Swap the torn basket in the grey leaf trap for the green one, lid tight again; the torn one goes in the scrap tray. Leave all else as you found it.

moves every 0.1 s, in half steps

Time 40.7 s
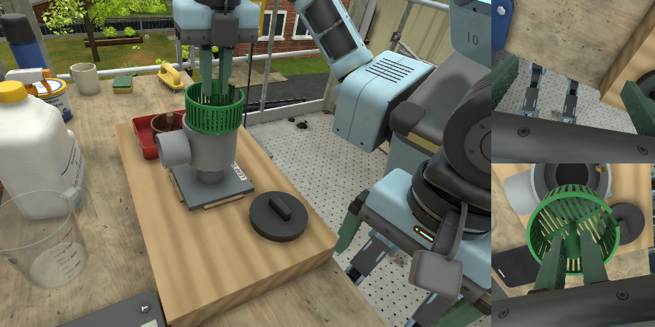C540 R491555361500600500595500532016e527515426 L546577291500600501436500576110e607534245

R483516570500546500500
R489522547500522500500
R494520523
R497510508
hold
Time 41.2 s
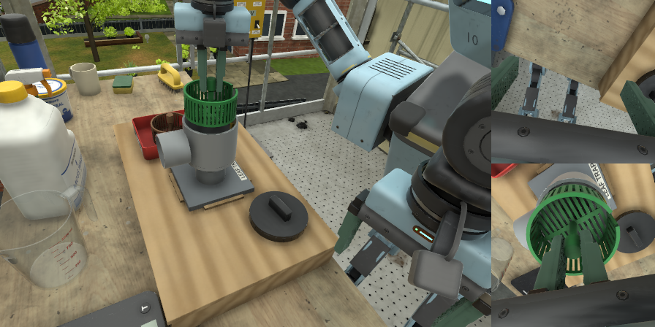C540 R489559370500600500598500517016e528520435 L546577291500600501436500576110e607534245

hold
hold
R500510500
R502522498
R502532500
R500538500
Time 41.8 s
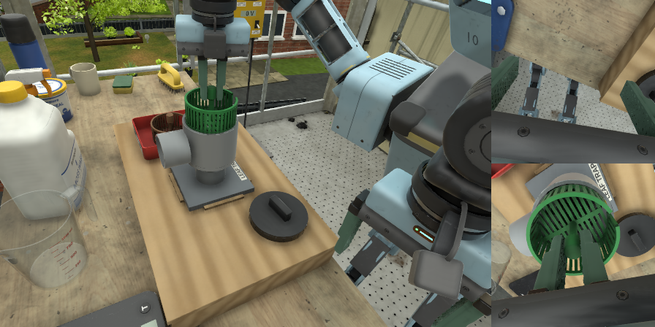C540 R489563370500600500598500518016e527522436 L546577291500600501436500576110e607534245

R500546500
R500552500
R500556500
R500554500e493516507
R500544500
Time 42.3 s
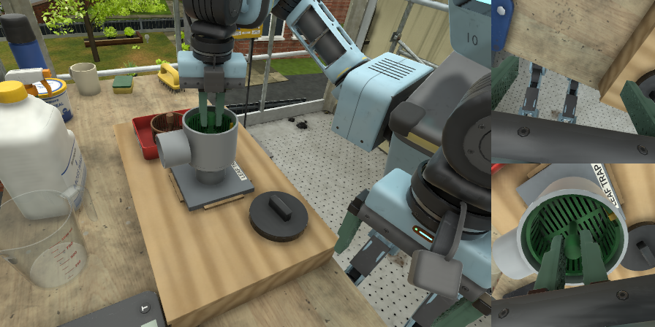C540 R489578370500600500598500518016e525527438 L546577291500600501436500576110e607534245

R500530500
R500516500
hold
hold
R500504500500500500514
hold
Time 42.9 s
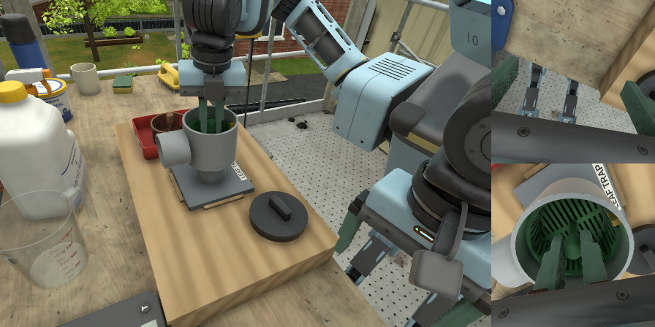C540 R489581370500600500598500518016e524528439 L546577291500600501436500576110e607534245

R500502500
hold
R500490500
R500476500
R502456498500500500537
